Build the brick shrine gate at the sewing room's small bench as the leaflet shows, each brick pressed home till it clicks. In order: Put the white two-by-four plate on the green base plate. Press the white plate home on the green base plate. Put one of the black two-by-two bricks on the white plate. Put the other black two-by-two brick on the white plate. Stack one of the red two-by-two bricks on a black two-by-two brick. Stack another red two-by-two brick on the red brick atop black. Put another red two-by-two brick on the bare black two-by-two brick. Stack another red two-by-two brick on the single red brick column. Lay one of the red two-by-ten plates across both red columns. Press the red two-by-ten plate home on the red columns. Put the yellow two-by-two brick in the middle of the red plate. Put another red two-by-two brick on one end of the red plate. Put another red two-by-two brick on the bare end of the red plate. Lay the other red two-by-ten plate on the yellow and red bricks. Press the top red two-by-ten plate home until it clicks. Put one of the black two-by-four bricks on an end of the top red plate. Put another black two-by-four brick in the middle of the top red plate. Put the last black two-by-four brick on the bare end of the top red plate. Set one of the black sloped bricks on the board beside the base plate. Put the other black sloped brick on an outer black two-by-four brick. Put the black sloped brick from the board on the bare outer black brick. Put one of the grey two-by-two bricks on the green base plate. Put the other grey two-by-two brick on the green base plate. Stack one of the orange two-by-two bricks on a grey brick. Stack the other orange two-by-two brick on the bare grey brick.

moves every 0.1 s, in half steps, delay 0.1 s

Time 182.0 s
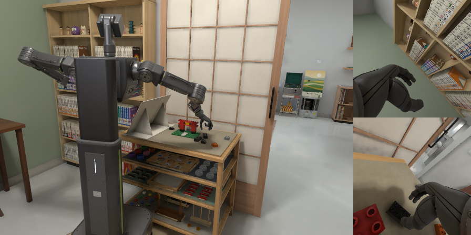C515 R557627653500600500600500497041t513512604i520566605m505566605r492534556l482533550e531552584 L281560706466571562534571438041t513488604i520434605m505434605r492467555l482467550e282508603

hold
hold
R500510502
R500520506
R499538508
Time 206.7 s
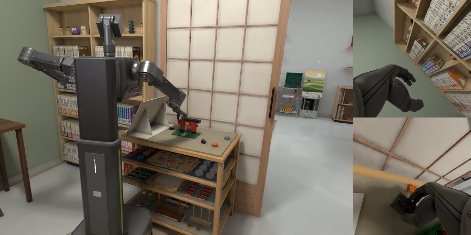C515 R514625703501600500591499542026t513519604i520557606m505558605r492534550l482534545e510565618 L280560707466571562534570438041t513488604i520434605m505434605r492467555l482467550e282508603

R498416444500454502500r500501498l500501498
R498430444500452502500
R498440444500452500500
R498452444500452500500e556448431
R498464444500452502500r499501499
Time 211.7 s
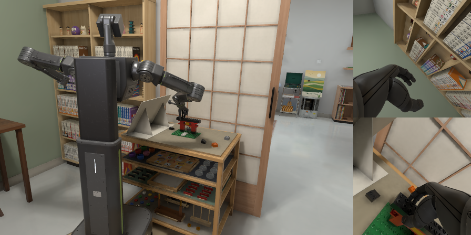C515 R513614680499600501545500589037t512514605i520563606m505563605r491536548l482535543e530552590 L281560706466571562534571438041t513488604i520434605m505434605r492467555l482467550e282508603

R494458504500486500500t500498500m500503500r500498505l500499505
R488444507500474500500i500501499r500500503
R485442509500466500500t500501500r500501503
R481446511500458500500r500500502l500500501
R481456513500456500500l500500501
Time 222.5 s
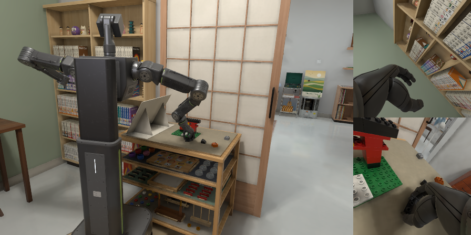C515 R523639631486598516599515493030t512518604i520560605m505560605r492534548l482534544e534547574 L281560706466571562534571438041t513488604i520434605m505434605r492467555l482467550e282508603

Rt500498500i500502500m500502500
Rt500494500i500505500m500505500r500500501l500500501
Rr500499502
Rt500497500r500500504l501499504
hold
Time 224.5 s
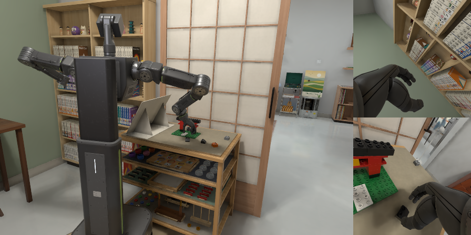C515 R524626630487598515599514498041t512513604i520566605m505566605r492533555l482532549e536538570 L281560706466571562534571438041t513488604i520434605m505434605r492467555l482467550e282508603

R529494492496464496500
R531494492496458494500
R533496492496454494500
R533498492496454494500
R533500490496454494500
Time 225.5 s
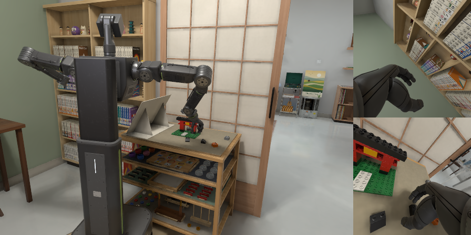C515 R538625627491600501580506559041t512513604i520566605m505566605r492533555l482532549e537526563 L281560706466571562534571438041t513488604i520434605m505434605r492467555l482467550e282508603

R531504490500454494500
R531504490500454494500
R533506488501454492500
R533508488501456492500
R531510490503458492500
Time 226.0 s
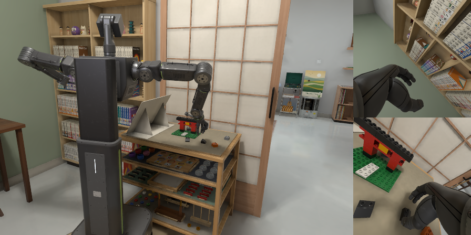C515 R546625625497600499555503583041t512513604i520566605m505566605r492533555l482532549e536522561 L281560706466571562534571438041t513488604i520434605m505434605r492467555l482467550e282508603

R527512492502462494500
R521514491502470496500
R514514493500480498500
R506512494500490498500
hold
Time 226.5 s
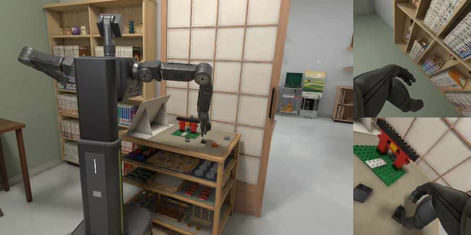C515 R550628624500600500537501593041t512513604i520566605m505566605r492533555l482532550e536524561 L281560706466571562533571438041t513488604i520434605m505434605r492467555l482467550e282508603

hold
hold
hold
R500510498
R500522498
R500542498
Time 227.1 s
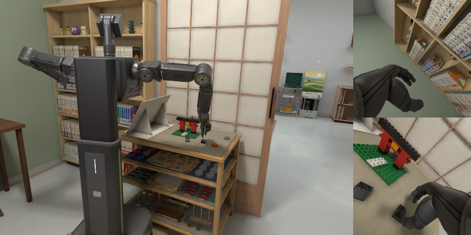C515 R550629624500600500537500593041t512513604i520566605m505566605r492533555l482532549e536525562 L281560706466571562534571438041t513488604i520434605m505434605r492467555l482467550e282508603

R500556498
R500554496
R500542496
R500524496
R500512496
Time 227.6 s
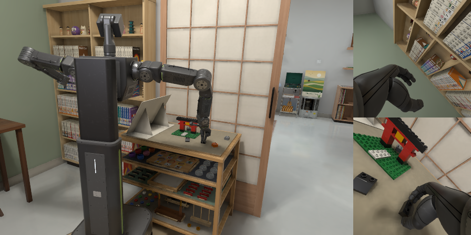C515 R550639624500600500537500593041t512513604i520566605m505566605r492533555l482532550e536532565 L281560706466571562533571438041t513488604i520434605m505434605r492467555l482467550e282508603

hold
Rt501503500i500498500m500497500
Rt501505500i500495500m500495500
Rm500495500
Rt500504500i500496500m500495500
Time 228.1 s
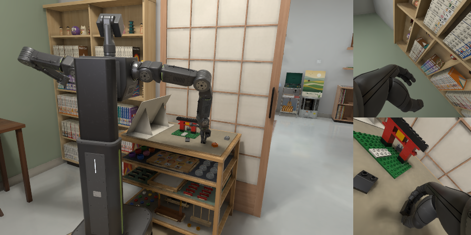C515 R550639624500600500537500593033t513516604i520562605m505562605r492533555l482532549e536533565 L281560706466571562533571438041t513488604i520434605m505434605r492467555l482467550e282508603

Rt500504500i500496500m500495500
Rt500504500i500496500m500495500
Rt500499500i500496500m500500499
Rt500508498i500498499m500496498
Rt501517496i499495499m500492497r500500498l500501498
Rt502524493i499491498m499489497l501500498
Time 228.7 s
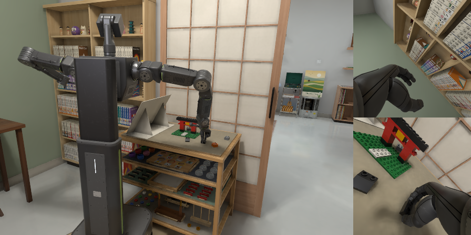C515 R550639624500600500537500593028t513518604i520559605m505559605r492533555l482532549e536532565 L281560706466571562534571438041t513488604i520434605m505434605r492467555l482467550e282508603

R500500498r500500497l501501498
R500488498i499489497m499488496l501501498
R498472500r500500498l500500498
R491444511r500500498l500500498
R480420527
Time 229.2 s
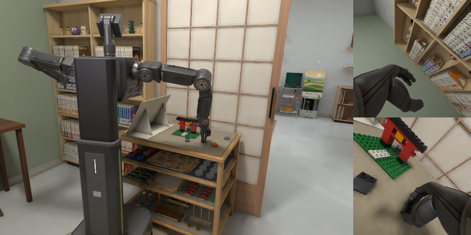C515 R550636624500600500537500593026t513520604i520559605m505558605r492533552l483533546e536529563 L281560706466571562533571438041t513488604i520434605m505434605r492467555l482467550e282508603

R463408550502502500500r499500498l500500498
R448410569
R434422586500504502500r500501498l500501499
R430434594500504502500
R424446599500504502500
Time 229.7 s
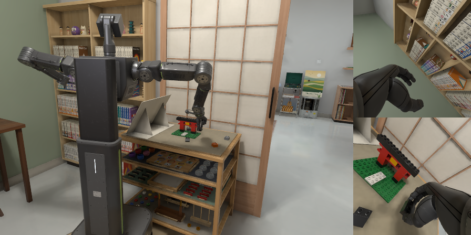C515 R540617638501600500539499592026t513520604i520559605m505558605r492534549l482534544e537523563 L281560706466571562534571438041t513488604i520434605m505434605r492467555l482467550e282508603

R423452601500504502500
R423460605500504500500r499501499l500501499
R421466607502504500500e496576566
R421474609502506500500e491576582
R421480609e482576595
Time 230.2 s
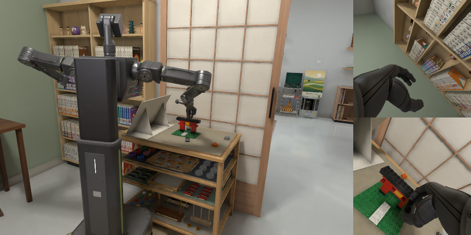C515 R523607661500600500542500591026t513520604i520559605m505558605r491535548l482535543e536538575 L281560706466571562534571438041t513488604i520434605m505434605r492467555l482467550e282508603

R423492605502504500500t501522493r500501499
R430502596502504500500
R447514571
R467520544
R485518519
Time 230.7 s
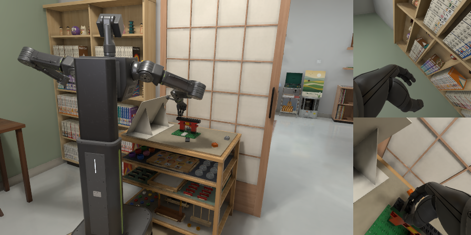C515 R509606681500600500545500590026t513520604i520559605m505558605r491536547l482535543e531551591 L281560707466571562534570438041t513488604i520434605m505434605r492467555l482467550e282508603

hold
hold
hold
hold
R500502498500498500500
R502506498
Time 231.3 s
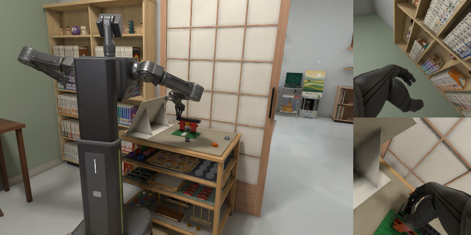C515 R507608683500600501544499590026t513520604i520559605m505558605r491536547l482535543e529553594 L281560706466571562534571438041t513488604i520434605m505434605r492467555l482467550e282508603

R502508498
R502510498
R502510498
R504508498
hold
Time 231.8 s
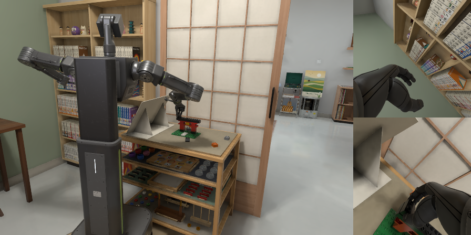C515 R507609683500600501544499590026t513520604i520558605m505558605r491536547l482535543e529554594 L281560706466571562534571438041t513488604i520434605m505434605r492467555l482467550e282508603

R504506500
R502506502
R500506502
R498506498
R498506496
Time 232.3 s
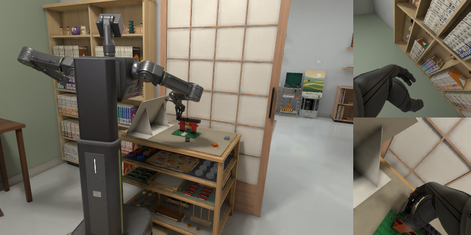C515 R507609684500600501544499590026t512519604i520558605m505558605r491536547l482535543e529554594 L281560706466571562534571438041t513488604i520434605m505434605r492467555l482467550e282508603

R500506494
R502510496
R502516496
R502520498
R502522498
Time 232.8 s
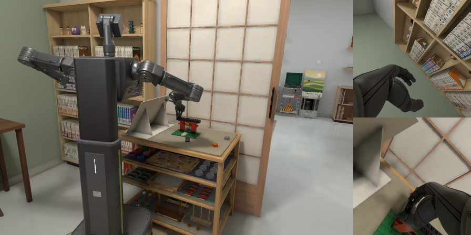C515 R507610683500600501544499590026t512520604i520558605m505558605r491536547l482535543e529554594 L280560706466571562534571438041t513488604i520434605m505434605r492467555l482467550e282508603

R502520498
hold
R502508498
R502502498
R502500498
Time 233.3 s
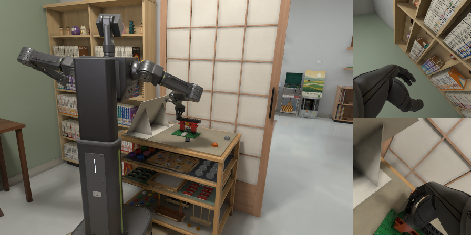C515 R507610684500600501544499590026t512519604i520558605m505558605r491536547l482535543e529554594 L280560706466571562534571438041t513488604i520434605m505434605r492467555l482467550e282508603

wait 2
Rt502517495i499492498m500492497
Rt500506499i499497499m500497499
Rt500499500i500501500m500501500
Rt500499500i500501500m500501500
Rt500499500i500502500m500502500
Rt500498500i500502500m500502500
R500500498t500497500i500503500m500503500
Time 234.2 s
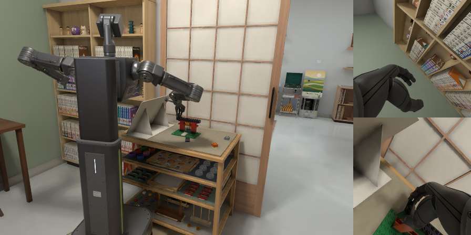C515 R507610683500600501544500590032t512517604i520561605m505561605r491536547l482535543e529554594 L281560706466571562534571438041t513488604i520434605m505434605r492467555l482467550e282508603

R500492498t500495500i500504500m500505500r500498502l500499501
R500476496500498500500t500497500i500504500r500498505l500498504
R501452488500492500500r500498505l500499503
R504432476500486500500r500500503l501498503
R507428460500476500500r500500502l501498503
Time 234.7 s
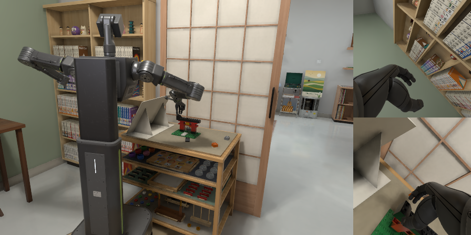C515 R507603682500600501540499591040t512513604i520565605m505566605r492533552l482533546e531550591 L281560707466571562534571438041t513488604i520434605m505434605r492467555l482467550e282508603

R509436446500466500500r500500502l501499502
R512454439500460500500
R512474435498456500500r500500502l500500501
R512490435498456500500l500500501
R512502437498456500500
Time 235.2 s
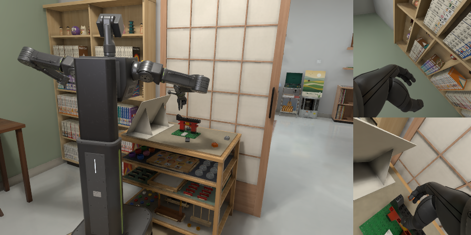C515 R510593670501600500513500599041t512513604i520566605m505566605r492533555l482532549e536537578 L281560706466571562534571438041t513488604i520434605m505434605r492467555l482467550e282508603

R512510441500460502500l500501501
R509516446500466502500
R507520458500474502500
R504520472500482500500
R503516484
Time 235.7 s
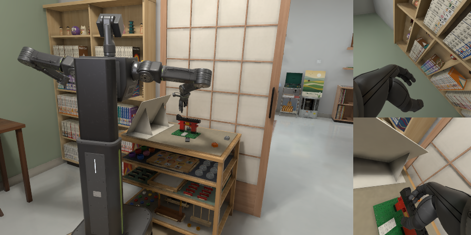C515 R512596659500600500489500599041t512513604i520566605m505566605r492533555l482533550e537529569 L281560706466571562534571438041t513488604i520434605m505434605r492467555l482467550e282508603

hold
hold
hold
B500499501
B498495510
B494486527
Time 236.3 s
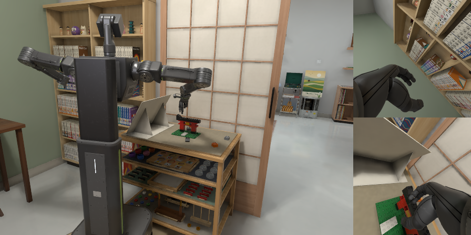C515 R512597659500600500487500599041t512513604i520566605m505566605r492533555l482533550e538529570 L280560706466571562534570438041t513488604i520434605m505434605r492467555l482467550e283508601

B490477544
B487470555
B487468558
B488471554
B491477543
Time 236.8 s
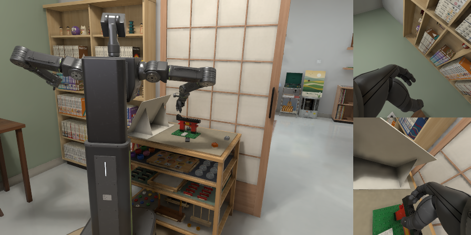C515 R507597668500600500469500595041t512513604i520566605m505566605r492533555l482533550e549529587 L271559672455571555544571445041t513488604i520434605m505434605r492467555l482467550e293508568

B494486527
hold
hold
hold
hold
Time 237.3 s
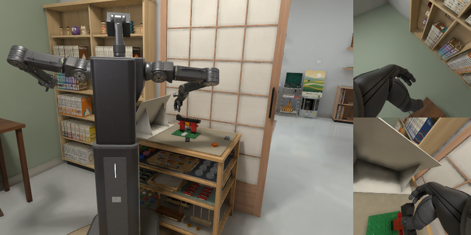C515 R504597672500600500463500593041t512513604i520566605m505566605r492533555l482533550e551529591 L268560661452571552548570448041t513488604i520434605m505434605r492467555l482467550e296508561

hold
hold
hold
hold
hold
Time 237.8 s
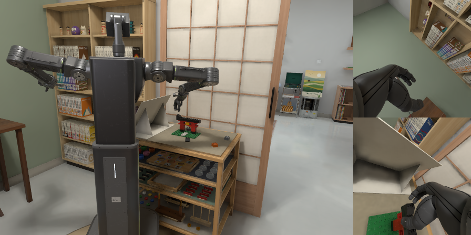C515 R504597672500600500463500593041t512513604i520566605m505566605r492533555l482533550e551529591 L269560661452571552548571448041t513488604i520434605m505434605r492467555l482467550e296508561

R503496492500496500500
R507492484500490500500
R512492471500480500500
R517498459500470500500
R523506447500462500500
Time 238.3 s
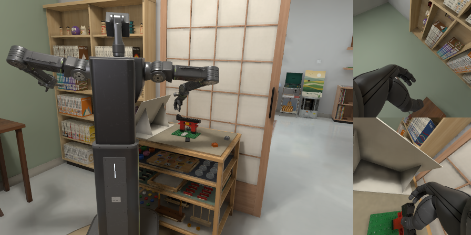C515 R506596669500600500456500590041t512513604i520566605m505566605r492533555l482533550e552525588 L268560661452571552548571448041t513488604i520434605m505434605r492467555l482467550e296508561

R526514442500458500500
R528520440500456500500
R528524440500456500500
R528528438500454500500
R528532438500454500500
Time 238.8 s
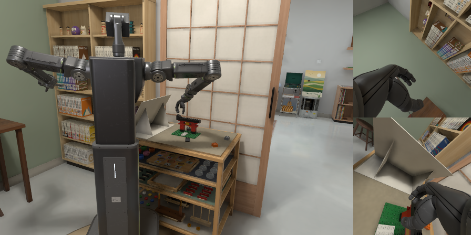C515 R511599657501600500430500571041t512513604i520566605m505566605r492533555l482533550e552518582 L268560661452571552548571448041t513488604i520434605m505434605r492467555l482467550e296508561

R528534438500454500500
R528538438500454502500
R528544438500452502500
R528550438500452500500
R528558438500454500500
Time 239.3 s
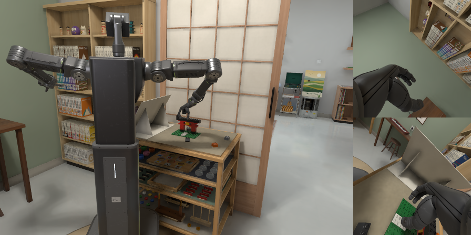C515 R517607643500600500410500543041t512513604i520566605m505566605r492533555l482533550e552518580 L268560661452571552548571448041t513488604i520434605m505434605r492467555l482467550e296508561

R528568438500454500500
R524580443500458500500
R521586453500466498500
R514576469500478498500
R507556482500488498500
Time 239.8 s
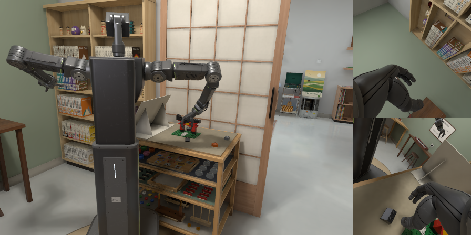C515 R522621633499600501401499515041t512513604i520566605m505566605r492533555l482533550e552523583 L268560661452571552548571448041t513488604i520434605m505434605r492467555l482467550e296508561

R503532492
hold
R500506498
hold
hold
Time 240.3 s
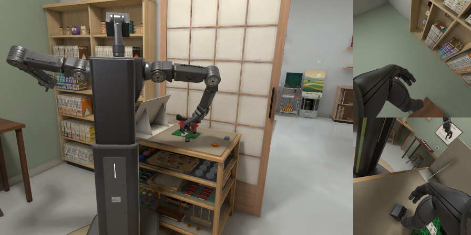C515 R523628631500600501401500510041t512513604i520566605m505566605r492533555l482533550e552528586 L268560661452571552548571448041t513488604i520434605m505434605r492467555l482467550e296508561

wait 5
Re500496496
Re500496496
Re500496496
Re500496496
Re500496496
Re500496496
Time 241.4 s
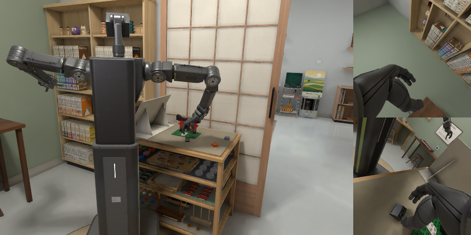C515 R523628631500600501401500510041t512513604i520566605m505566605r492533555l482533550e552528586 L268560661452571552548571448041t513488604i520434605m505434605r492467555l482467550e296508561

Re500494496
Re500494496
Re500494496
Re500496496
Re500496496
